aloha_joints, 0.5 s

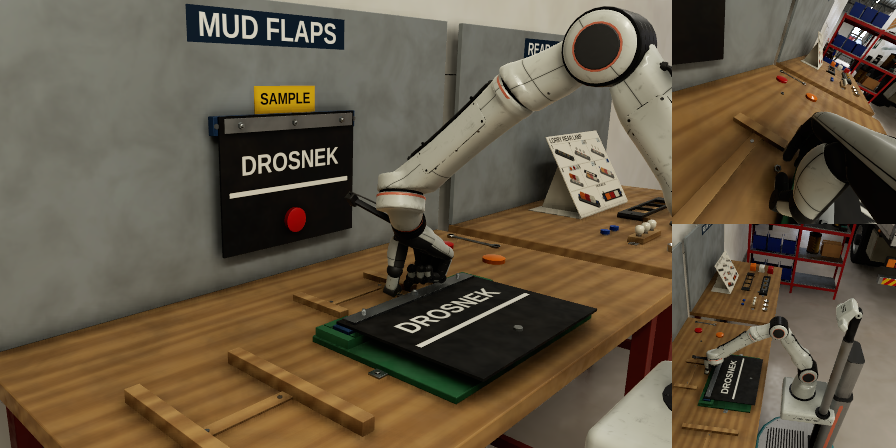R joints -4 30 102 -70 57 114, 694 -96 15, 22 0 -97, 10 -99 2, 11, tips 24 44 155, 25 90 157, 9 62 105, -14 57 94, -30 55 85. Torso joints 508. Base. Camera -71 893 460, 68 -70 -23, -72 -70 1
[-0.063, 0.519, 1.778, -1.217, 0.997, 1.998, 0.08, 0.024, 0.044, 0.155, 0.025, 0.090, 0.157, 0.009, 0.062, 0.105, -0.014, 0.057, 0.094, -0.030, 0.055, 0.085, 0.508, 0.000, 0.000, 0.000]

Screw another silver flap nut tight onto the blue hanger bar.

[-0.060, 0.536, 1.758, -1.216, 1.005, 1.998, 0.08, 0.024, 0.044, 0.155, 0.024, 0.089, 0.157, 0.009, 0.062, 0.105, -0.014, 0.057, 0.093, -0.031, 0.056, 0.084, 0.508, 0.000, 0.000, 0.000]
